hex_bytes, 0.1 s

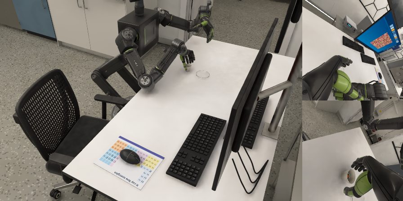R 238 948 1530, 30 95 -11, 32 0 95, 65, tips 15 7 124, 22 86 125, 4 87 125, -12 87 122, -27 89 109. L 317 746 1578, -62 22 -76, -77 -37 52, 96, tips 15 12 123, 21 -106 124, 4 -106 125, -13 -107 122, -28 -104 102. Camera 994, 0 63 77, 100 0 0

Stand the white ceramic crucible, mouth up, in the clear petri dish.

80F80082A800800800534800800800800800800800800800800800800800800800800800800800800800000800800800800800800800800800800800800800800800
